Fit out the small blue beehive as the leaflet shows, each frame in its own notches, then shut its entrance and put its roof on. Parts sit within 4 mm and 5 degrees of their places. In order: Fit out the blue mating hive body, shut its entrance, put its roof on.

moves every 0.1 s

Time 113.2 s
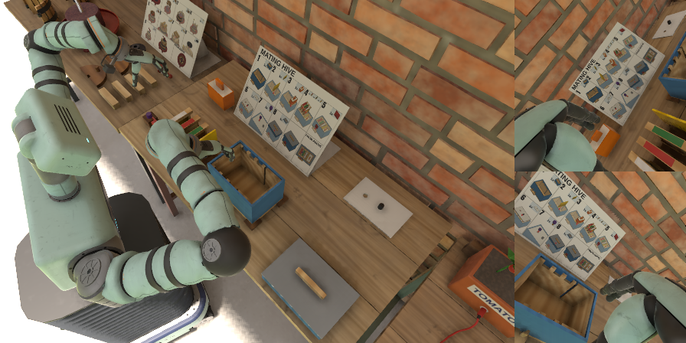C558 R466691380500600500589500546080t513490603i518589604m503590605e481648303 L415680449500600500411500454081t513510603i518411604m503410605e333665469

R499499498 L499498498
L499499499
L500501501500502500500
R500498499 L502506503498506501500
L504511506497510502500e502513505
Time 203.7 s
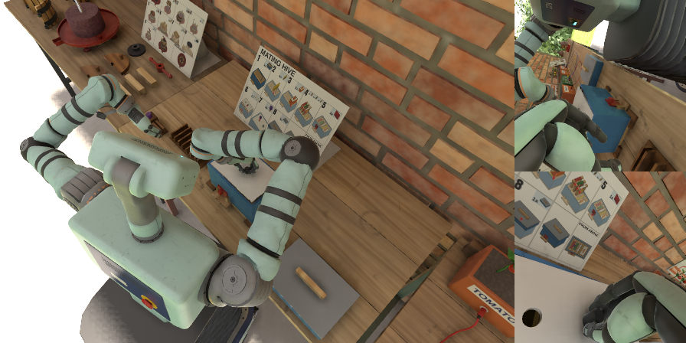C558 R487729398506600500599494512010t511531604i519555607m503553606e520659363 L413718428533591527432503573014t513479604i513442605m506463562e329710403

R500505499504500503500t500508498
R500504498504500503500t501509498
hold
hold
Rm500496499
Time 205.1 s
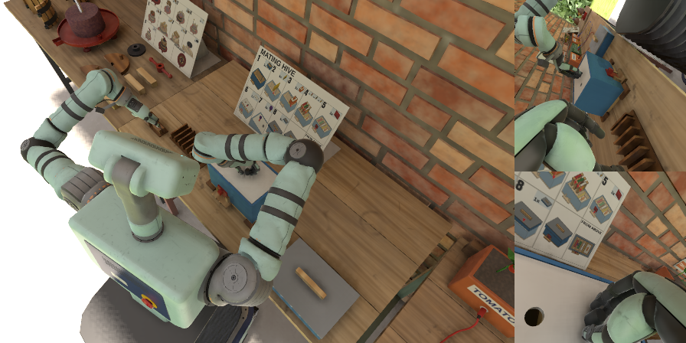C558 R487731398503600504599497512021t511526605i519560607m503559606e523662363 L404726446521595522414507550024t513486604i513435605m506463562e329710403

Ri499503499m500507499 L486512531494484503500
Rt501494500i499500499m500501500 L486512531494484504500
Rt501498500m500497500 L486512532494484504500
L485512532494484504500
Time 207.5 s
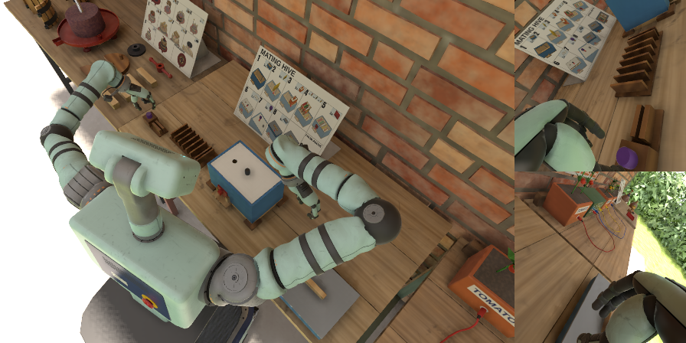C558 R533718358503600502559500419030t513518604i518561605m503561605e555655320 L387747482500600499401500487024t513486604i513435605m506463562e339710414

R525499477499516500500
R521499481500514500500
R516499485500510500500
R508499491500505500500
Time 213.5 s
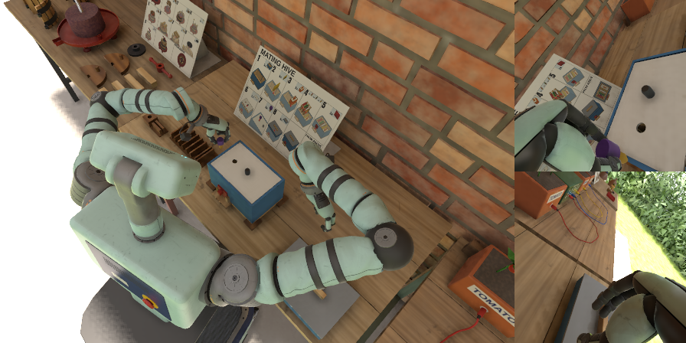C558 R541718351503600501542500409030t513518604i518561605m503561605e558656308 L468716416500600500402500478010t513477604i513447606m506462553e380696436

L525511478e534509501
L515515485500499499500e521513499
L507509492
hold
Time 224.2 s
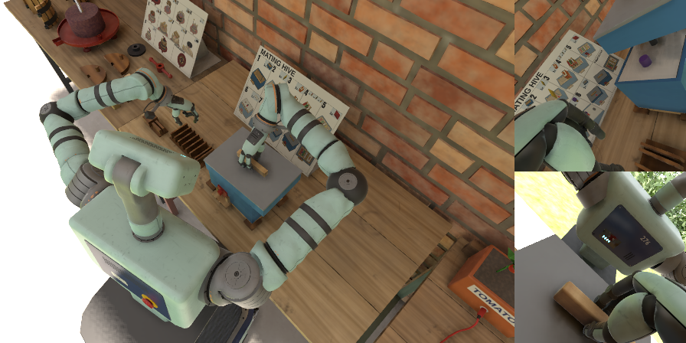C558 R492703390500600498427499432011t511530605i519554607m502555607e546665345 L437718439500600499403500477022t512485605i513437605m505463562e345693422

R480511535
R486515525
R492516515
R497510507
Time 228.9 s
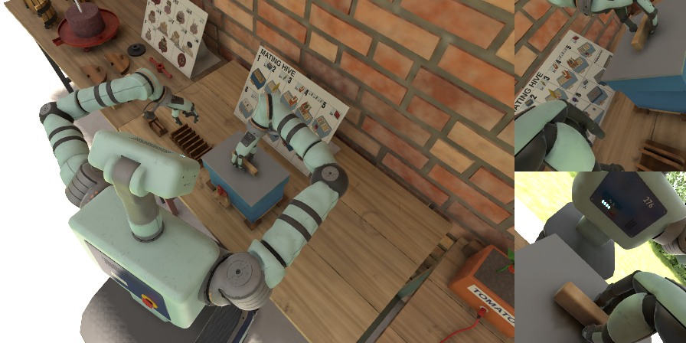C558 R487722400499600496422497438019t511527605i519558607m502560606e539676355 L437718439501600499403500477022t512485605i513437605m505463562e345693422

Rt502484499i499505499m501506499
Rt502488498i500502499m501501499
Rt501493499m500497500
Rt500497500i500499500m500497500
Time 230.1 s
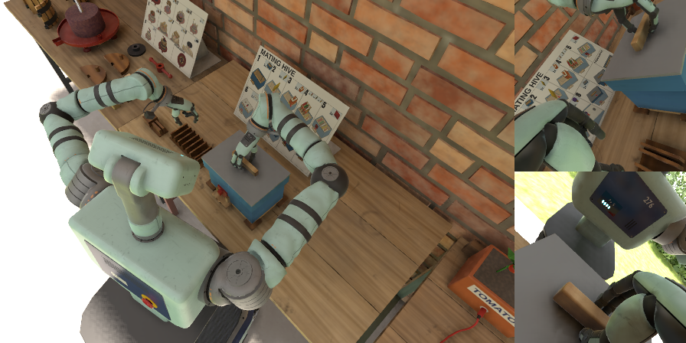C558 R487721400499600496422497438026t513521604i517559605m503560605e539676355 L437718439500600499403500477022t512485605i513437605m505463562e345693422

R501476499i500503500
R500472498
R503469494i500499500
R507465489
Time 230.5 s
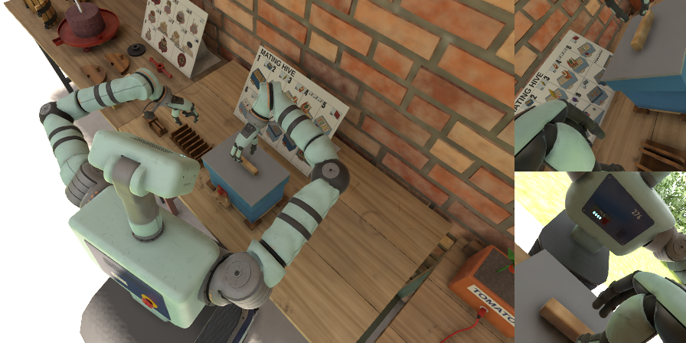C558 R488709399499600497422497438032t513517605i518562605m503561606e539669354 L437718439501600499403500477022t512485605i513437605m505463562e345693422

R512467481
R517475473
R519484471
R516489475
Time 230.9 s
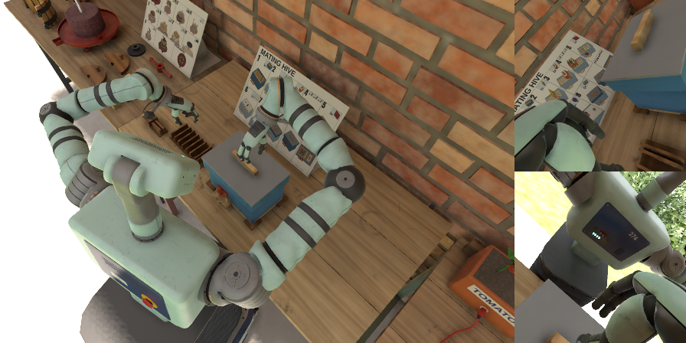C558 R494698390499600497422497438032t513517605i518561606m503561606e546663345 L437718439501600499403500477022t512485605i513437605m505463562e345693422

R510494483
R504498492
R501499498
hold
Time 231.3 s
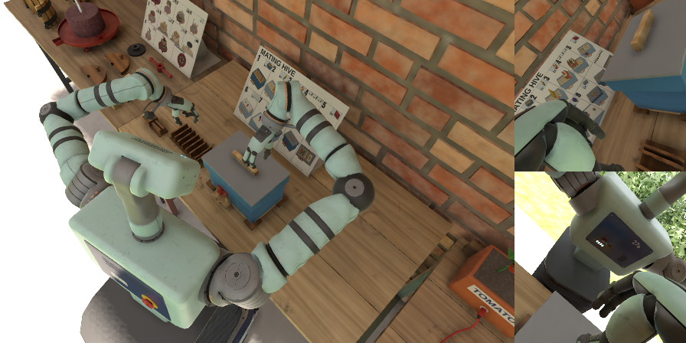C558 R497697386499600497422497438032t513517605i518561606m503561606e548663341 L437718439500600499403500477022t512485605i513437605m505463562e345693422

hold
hold
hold
hold
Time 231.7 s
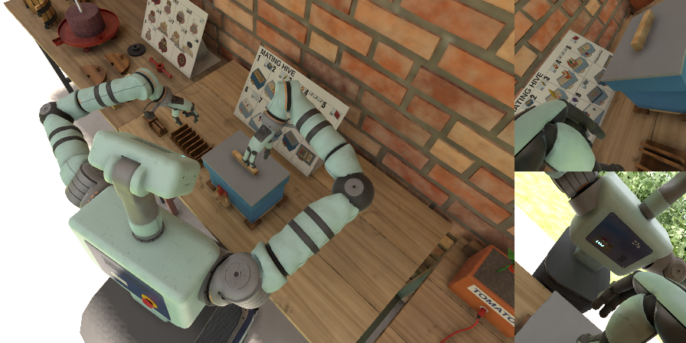C558 R497697386499600496422497438032t513517605i518561606m503561606e548663341 L437718439500600499403500477022t512485605i513437605m505463562e345693422

hold
hold
hold
hold
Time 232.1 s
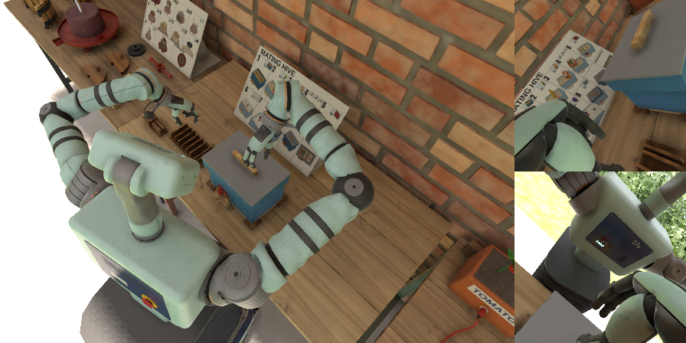C558 R497697386499600496422497438032t513517605i518561606m503561606e548663341 L437718439500600499403500477022t512485605i513437605m505463562e345693422

done
